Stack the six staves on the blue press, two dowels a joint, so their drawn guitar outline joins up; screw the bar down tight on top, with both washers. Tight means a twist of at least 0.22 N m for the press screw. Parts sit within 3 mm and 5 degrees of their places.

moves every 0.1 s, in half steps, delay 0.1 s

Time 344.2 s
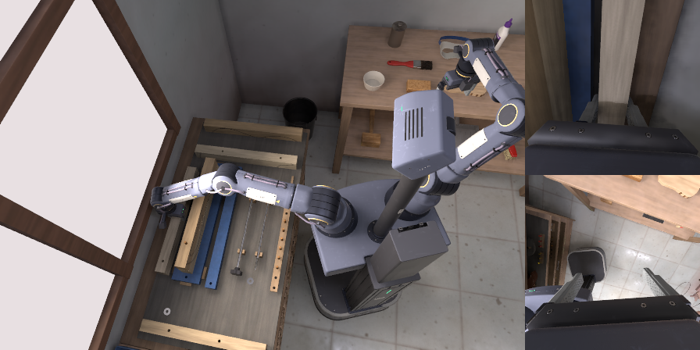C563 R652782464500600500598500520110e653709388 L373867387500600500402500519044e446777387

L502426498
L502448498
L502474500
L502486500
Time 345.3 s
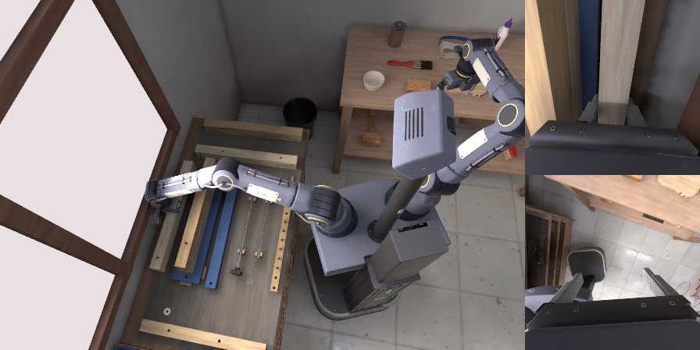C563 R652782464500600500598500520110e653709388 L374853387500600500402500519044e447768387

hold
hold
L508476498e508484509
L516454497500502502500e513462514
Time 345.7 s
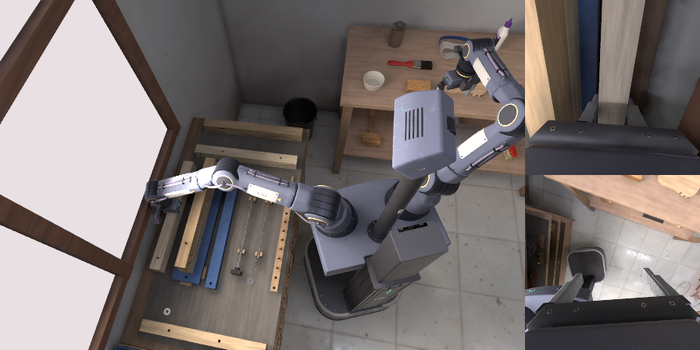C563 R652782464500600500598500520110e653709388 L374854387500600500402500519044e447768387

L526424497500506502500
L535400493500506500500
L543388492500508500500
L555392489500510500500
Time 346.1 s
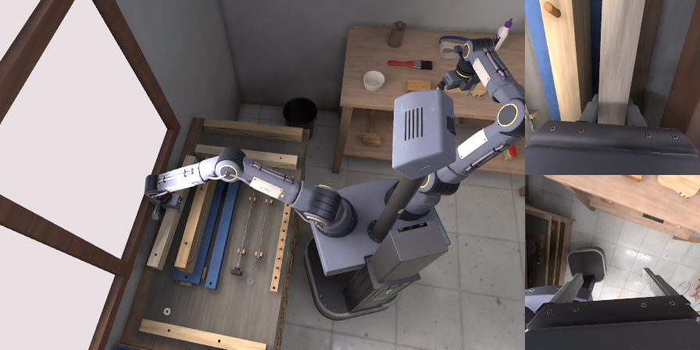C563 R652782464500600500598500520110e653709388 L379838386500600500403500523044e452756390

L573426488500516498500
L589460485500522498500
L583482488500530498500
L567488489500536500500
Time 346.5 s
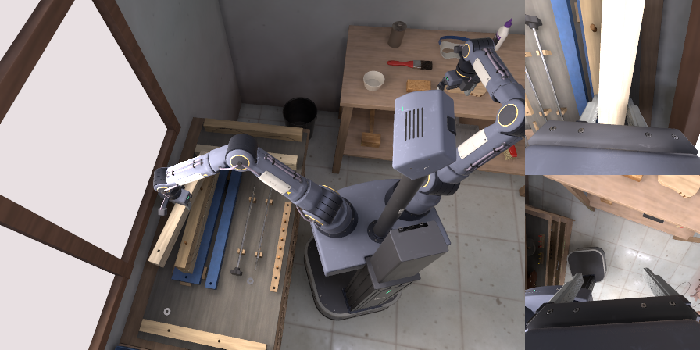C563 R652782464500600500598500520110e653709388 L394825384500600500407500537044e464736389

L551492492500538500500
L543492492502540498500
L540492494502540498500
L537492491500538500500
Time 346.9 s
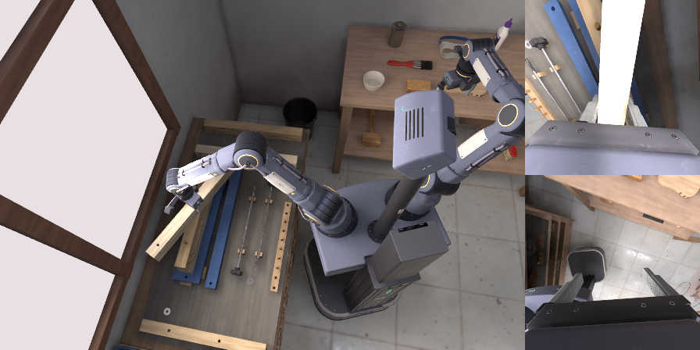C563 R652782464500600500598500520110e653709388 L404825382500600500422500562044e472727385

L537492493500538500500
L536490495500538500500
L534492496500538500500
L531492494500538500500
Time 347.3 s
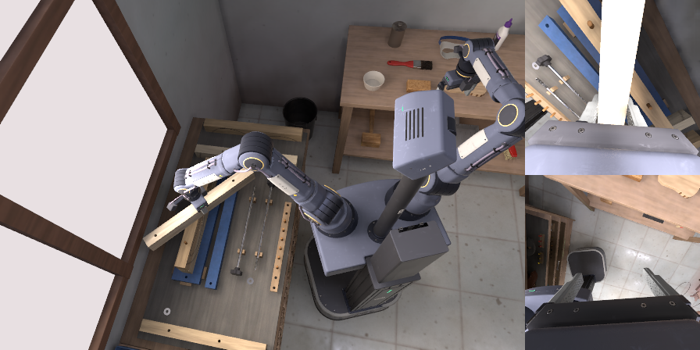C563 R652782464500600500598500520110e653709388 L411824381500600500443500582044e476722381

L531492494502538498500
L529492494502538500500
L526492495500538500500
L522492496500538500500
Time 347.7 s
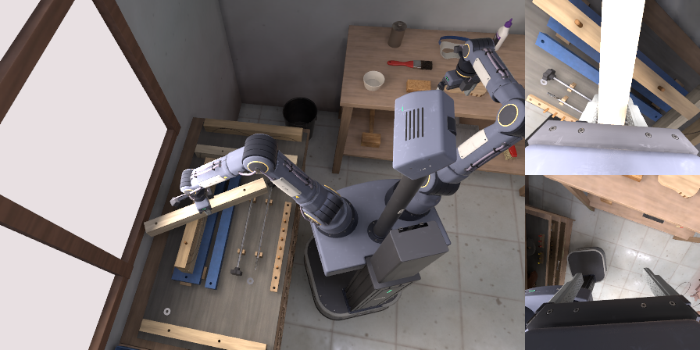C563 R652782464500600500598500520110e653709388 L417824380500600500469500595044e480719377

L518492497500538500500
L516492497500538500500
L512492498500540500500
L510492498500538500500
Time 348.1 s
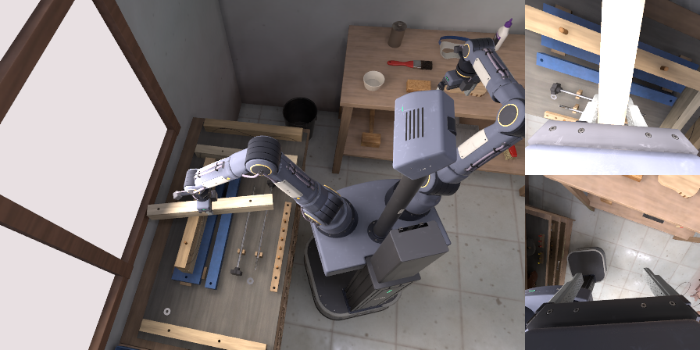C563 R652782464500600500598500520110e653709388 L420823380500600500498500600044e482717374

L508494500500538500500
L504492499500538500500
L500492500500540500500
L496492501500538500500
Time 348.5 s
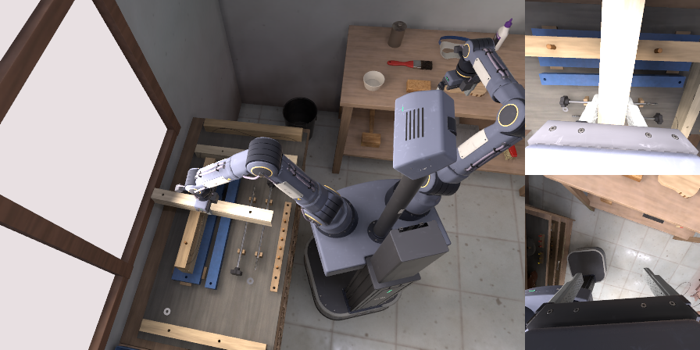C563 R652782464500600500598500520110e653709388 L421823380500600500528500596044e483716372

L494492503500538500500
L493492503500538500500
L490492502500540502500
L489492504500538502500
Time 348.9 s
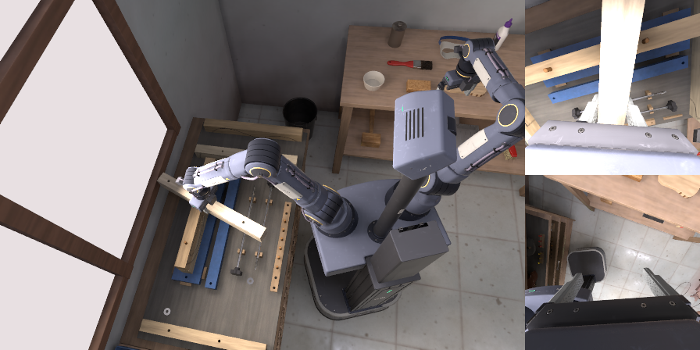C563 R652782464500600500598500520110e653709388 L420822381501600500555500584044e482717372

L484494503500538500500
L483494505500538500500
L479492506502538500500
L476492505502538500500
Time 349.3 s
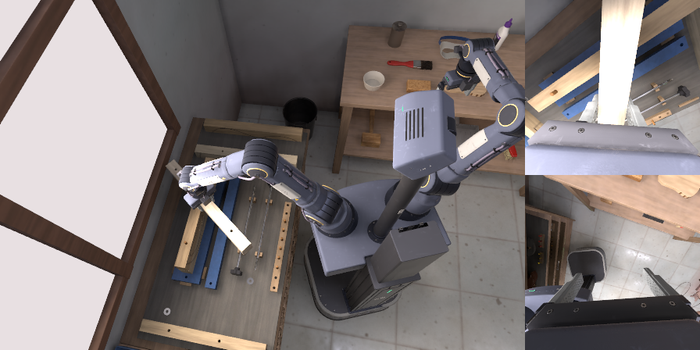C563 R652782464500600500598500520110e653709388 L416822383500600500577500564044e480718372

L476492505500538500500
L476494505500538502500
L477492507500538502500
L476494505500540502500
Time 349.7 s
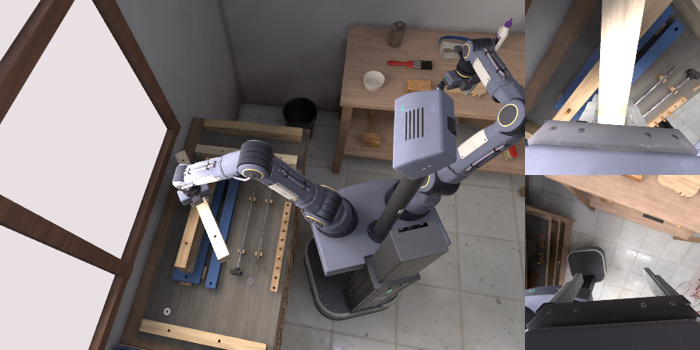C563 R652782464500600500598500520110e653709388 L411822384500600500592500539044e476721373

L475494507500540500500
L476496505500538500500
L477496507500538500500
L476498505500538502500
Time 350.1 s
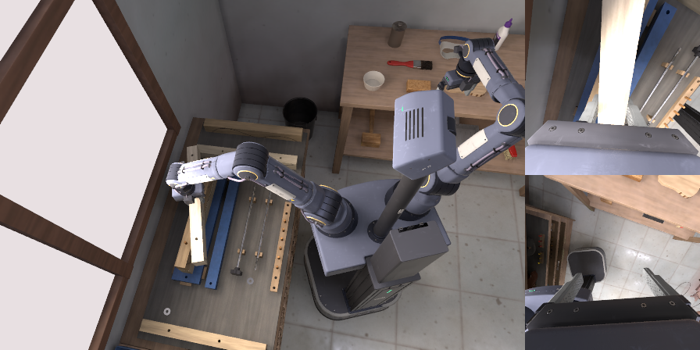C563 R652782464500600500598500520110e653709388 L405822386500600500600500509044e472724374

L475504507500538502500
L478512504500534500500
L488522502500520500500
L496526499
